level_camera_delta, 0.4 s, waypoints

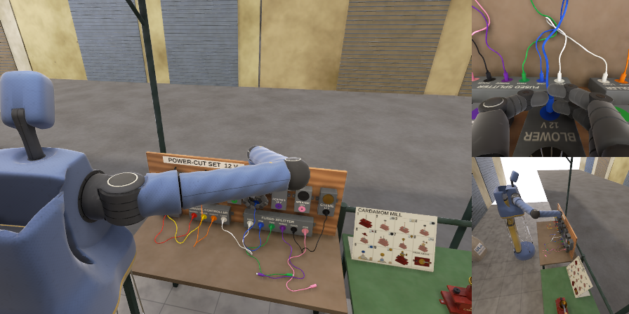R 96 994 1315, 3 99 11, -96 0 28, 2, tips 0 -15 159, 15 4 161, -15 15 161. Base. Camera 1197, -1 46 89, 100 1 0

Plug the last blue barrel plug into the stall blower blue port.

R499499503500500500498t500513492i500489493m500488494 B500500500
